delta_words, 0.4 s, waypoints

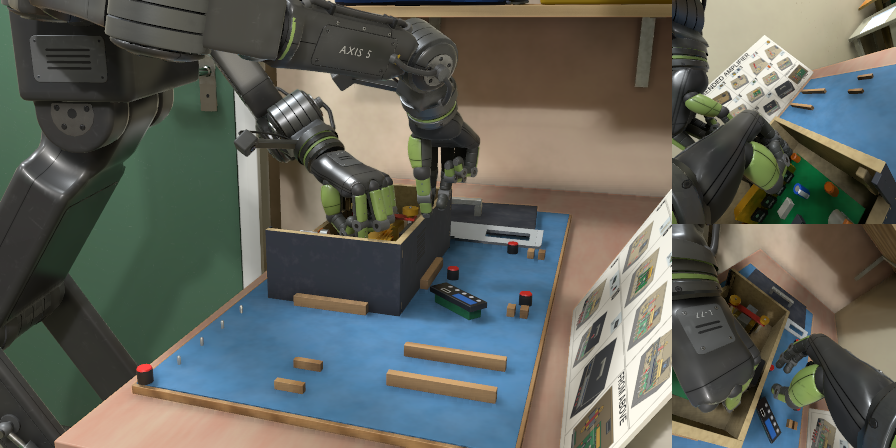R 122 254 934, 0 100 0, 42 0 91, 24, tips 15 28 124, 24 66 126, 7 66 125, -10 40 66, -21 39 60. L 33 310 910, 21 95 -25, -60 32 73, 0, tips 21 -44 81, 18 -47 124, 6 -44 75, -10 -40 66, -22 -38 60. Base. Camera 390, 0 29 96, 100 1 0

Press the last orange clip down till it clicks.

R right 0 open 1t500500500i500500500m500500500r500500500l500500500 L down 12 away 2t500500500i499500500m500500500r500500500l500500500 B500500500
